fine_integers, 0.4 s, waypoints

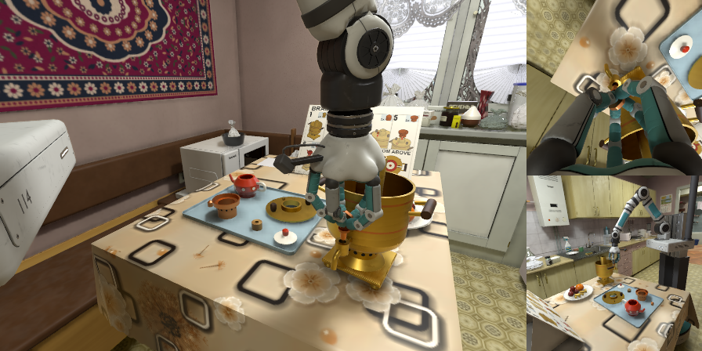R 536 -51 920, 9 4 -100, 93 34 10, 9, tips 0 -3 143, 14 -5 140, 9 15 145, -9 15 145, -15 -5 140. Base. Camera 249 -301 1135, 45 82 -35, 87 -49 -3
53609,-5110,92007,17658,25304,1306,932,0,-254,14333,1448,-454,13982,903,1527,14521,-892,1529,14526,-1507,-469,14012,0,0,0

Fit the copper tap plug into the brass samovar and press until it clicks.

53631,-5107,90995,17588,25166,1791,0,0,802,13573,1292,-402,13967,555,772,14114,-547,780,14121,-1426,-444,13967,-3,-23,1
